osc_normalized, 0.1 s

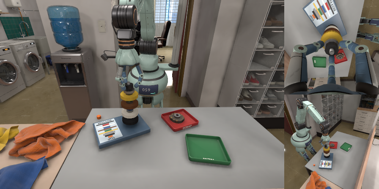R 477 -111 232, 0 0 -100, -83 56 0, 46, tips 0 -31 147, 27 16 147, -27 16 147. Base. Camera 1043 -61 480, -89 1 -46, 1 100 0

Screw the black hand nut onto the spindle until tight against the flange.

[0.000, 0.000, 0.000, 0.006, 0.000, 0.023, 0.35, 0.000, 0.000, 0.000, 0.000, 0.000, 0.000, 0.000, 0.000, 0.000, 0.000, 0.000, 0.000]
